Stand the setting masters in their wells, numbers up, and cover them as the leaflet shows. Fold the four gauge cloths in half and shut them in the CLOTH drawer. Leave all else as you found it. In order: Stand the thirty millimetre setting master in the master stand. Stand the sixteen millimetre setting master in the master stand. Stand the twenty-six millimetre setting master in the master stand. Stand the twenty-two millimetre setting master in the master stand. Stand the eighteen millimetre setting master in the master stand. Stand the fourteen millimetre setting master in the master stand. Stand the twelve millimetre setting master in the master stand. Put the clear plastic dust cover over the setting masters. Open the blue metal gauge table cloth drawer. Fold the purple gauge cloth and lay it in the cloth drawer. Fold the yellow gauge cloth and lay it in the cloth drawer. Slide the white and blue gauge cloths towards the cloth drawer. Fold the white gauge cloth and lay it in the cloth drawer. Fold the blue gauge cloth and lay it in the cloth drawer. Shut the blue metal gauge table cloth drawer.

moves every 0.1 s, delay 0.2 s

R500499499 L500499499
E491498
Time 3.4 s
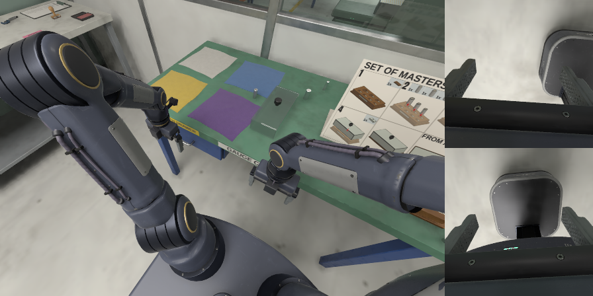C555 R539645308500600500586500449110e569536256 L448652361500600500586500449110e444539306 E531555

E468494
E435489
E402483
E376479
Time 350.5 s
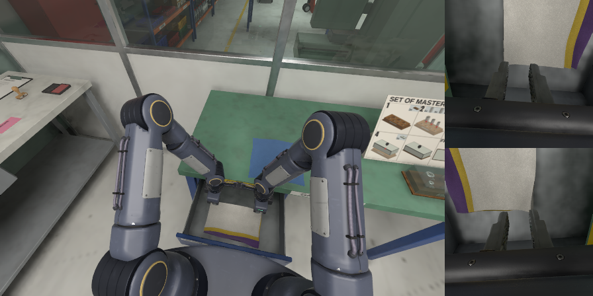C550 R540699331500600500519500598026e556566313 L494699340500600500481501402026e457572333 E510550

R500499499
L500500499
R501498499500500500518 L500498499500500500518
R503490499 L501490499
R505480499 L503480499500500501500
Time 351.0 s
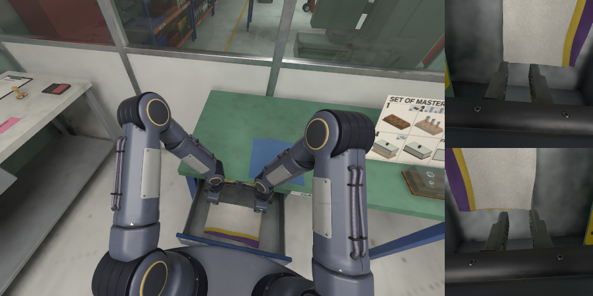C550 R540698331500600500519500598026e557565312 L494698339500600500481500402026e456571333 E510550

R506469499 L505469499
R507462500 L507462500
R509461501e518476473 L509461501
R511465504e516481476 L511465503
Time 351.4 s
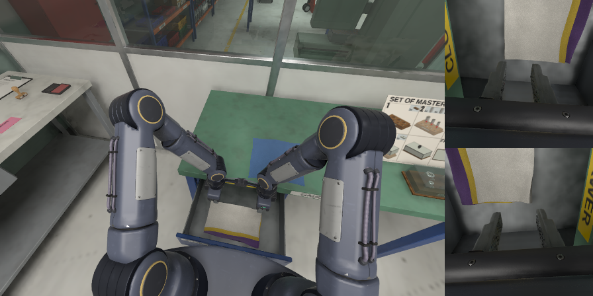C550 R542686331500600500519500598044e564557304 L496686340500600500481500402044e452564328 E510550

R515472510e519489483 L515473510
R520480517 L521481517
R525491523 L526491523
R529496527 L529496527
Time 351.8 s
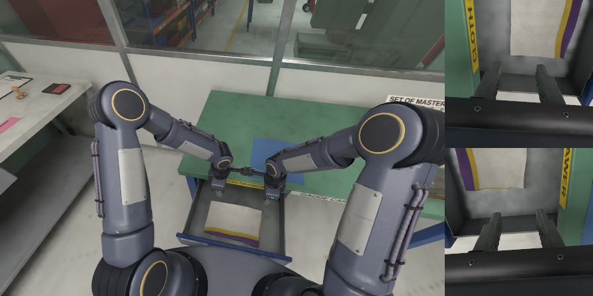C550 R548674335500600500519500598044e572551297 L502675343499600500481500402044e451560325 E510550

R530498529 L530498528
R530498529 L530498528
R530499529 L529499528
R530498529 L530499529e520523513
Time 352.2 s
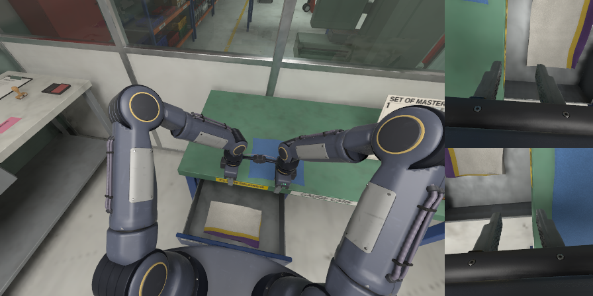C550 R561673348500600500519500598044e579555299 L515673356499600500481500402044e459567330 E510550

R530498529 L530499529500499499500
R530498529 L529499529
R529500529 L529499529501499500500
R527502530 L528501530
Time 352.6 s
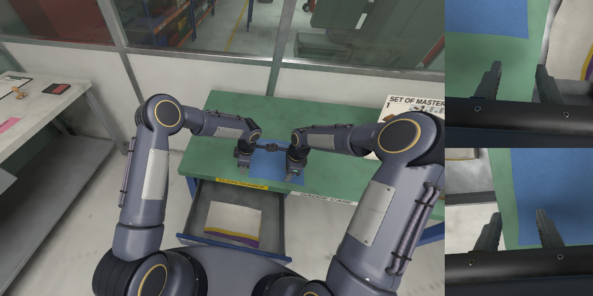C550 R573672359500600500519500598044e585562302 L527673368500600499482499402044e468577335 E510550

R525505531 L526505531
R523507531 L523508531
R520509528 L519510528
R515511522501499500500 L515511522
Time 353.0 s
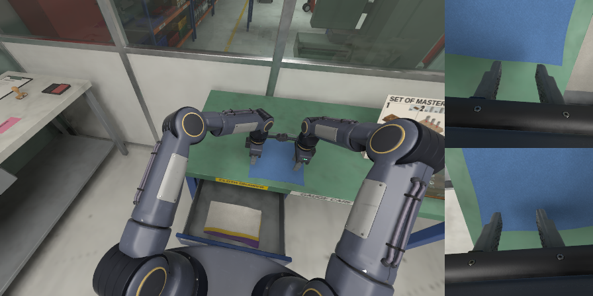C550 R585674373500600500519501598044e588573309 L539674381499600500482499402044e482591337 E510550

R508513512 L508513512
R502513504 L502513504
R500508500 L499508501
hold
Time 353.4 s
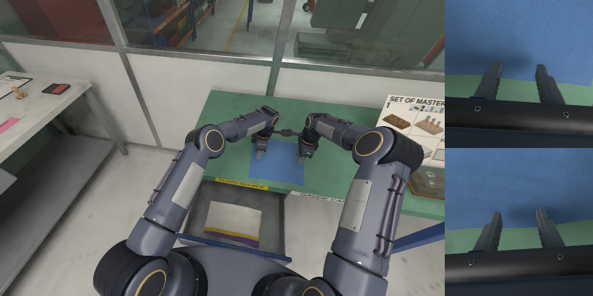C550 R590680381499600500518500598044e588581313 L544680389500600500482500402044e489601337 E510550

hold
L498499499
hold
hold
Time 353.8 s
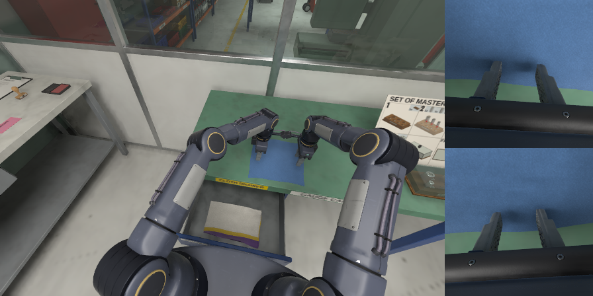C550 R590681381500600500518500598044e588582313 L544681389500600500482500402044e490602337 E510550

hold
R498499499
L498499498
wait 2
L499499499
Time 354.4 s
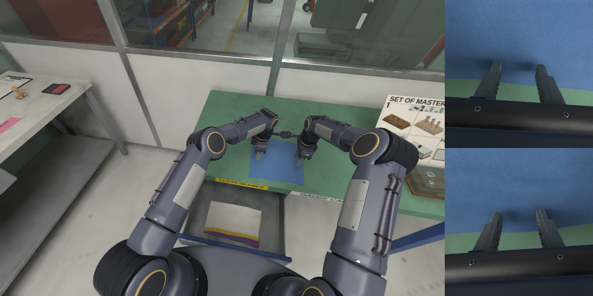C550 R590681381500600500518500598044e588581313 L544681389500600500482500402044e489601337 E510550

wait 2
R500501498 L500500498
R500503498500500499500 L500501498
R500505498 L500502497
R499505498 L500501498
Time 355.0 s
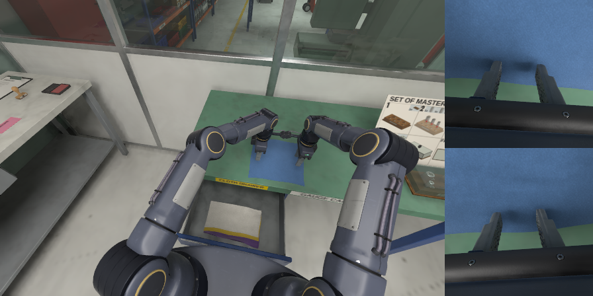C550 R590681381500600500518500598044e588582313 L544682389500600500482500402044e489602337 E510550

R500503498 L500500498
R500501498 L500500498
hold
hold
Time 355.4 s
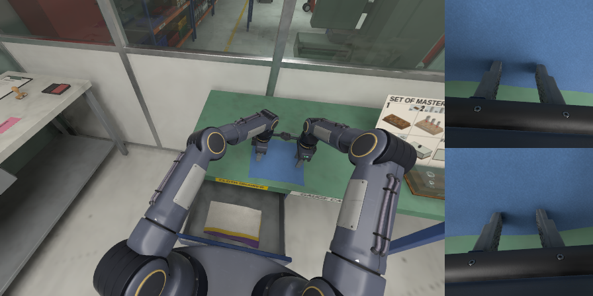C550 R591684380501600500518500598044e588582314 L545682389500600500482500402044e490602337 E510550

hold
R499500499
R499502499
R499503499
R499503500
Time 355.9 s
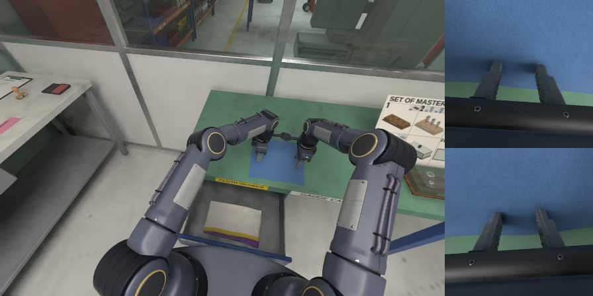C550 R591684380501600500518500598044e589583314 L545683389500600500482500402044e490602337 E510550

R499504500
hold
hold
hold
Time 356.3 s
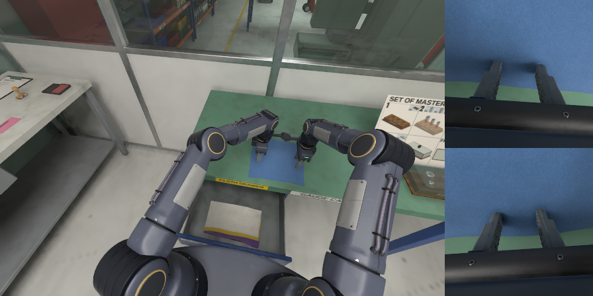C550 R591684381501600500518500598044e589583315 L545683389500600500482500402044e490602337 E510550

hold
R499503499
hold
L499499499
hold
hold
R499503499500500500493
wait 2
R499504500500500500504
R499503499500500500504
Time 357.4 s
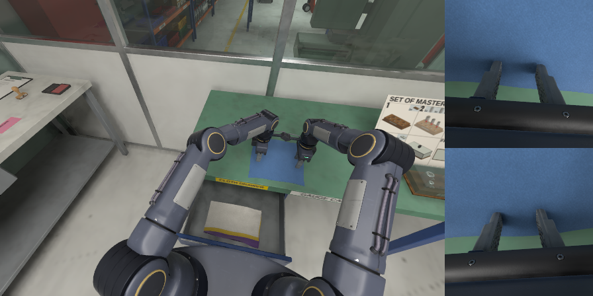C550 R591684381501600500518500598044e589583314 L545683389500600500482500402044e490602337 E510550

R499503499500500500504
hold
R499504499
R499504498500500500504
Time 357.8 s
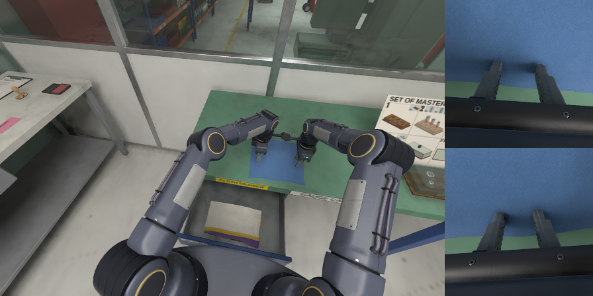C550 R591684381501600500518500598037e588583315 L545682389500600500482500402044e490602337 E510550

hold
R499503498500500500504
hold
R499504498500500500504
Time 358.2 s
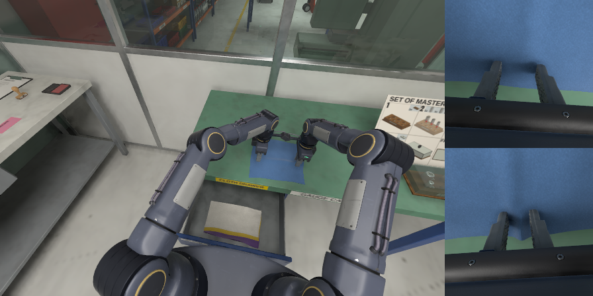C550 R591684381501600500518500598022e588583315 L545682389500600500482500402044e490602337 E510550

hold
R499503498500500500504
hold
R499504499500500500504
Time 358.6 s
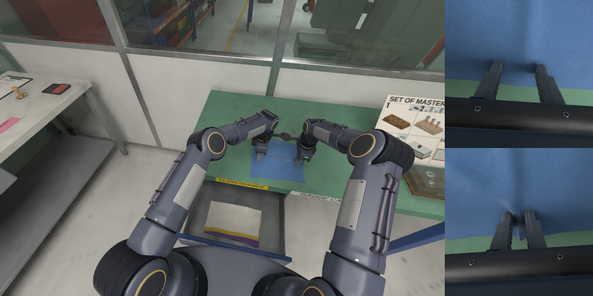C550 R591684381501600500518500598011e588583314 L545682389500600500482500402044e490602337 E510550

hold
R499503499500500500504
hold
R499504498500500500504
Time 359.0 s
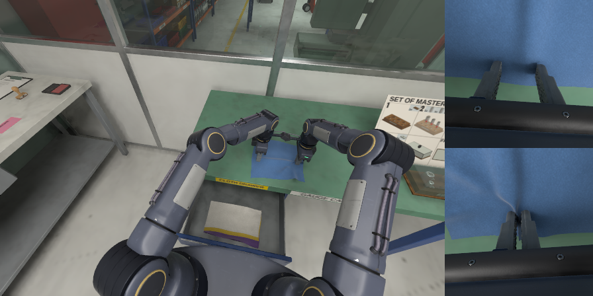C550 R591684381501600500518500598003e588583315 L545682389500600500482500402044e490602337 E510550

hold
R499503498
hold
R499504498
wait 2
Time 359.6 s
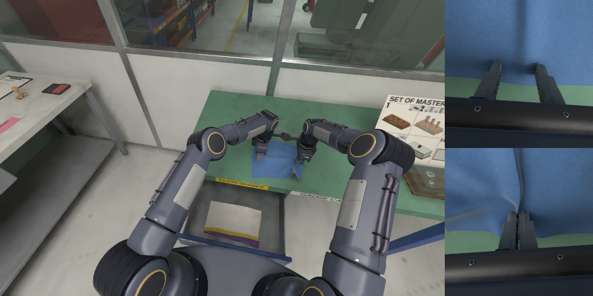C550 R591684381501600500518500598002e588583314 L545683389500600500482500402044e490602337 E510550

hold
hold
L501502499
L503504498499500499500
L502503498
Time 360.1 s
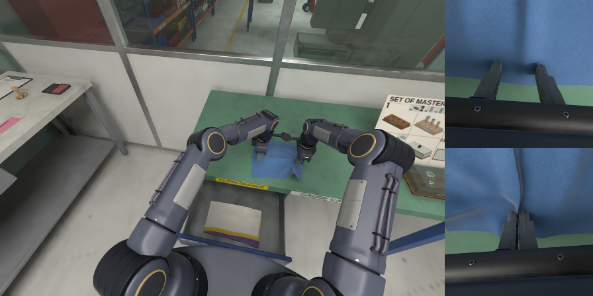C550 R591684381501600500518500598002e589583314 L545683389500600500482500402044e490602337 E510550

L500501499
hold
hold
hold
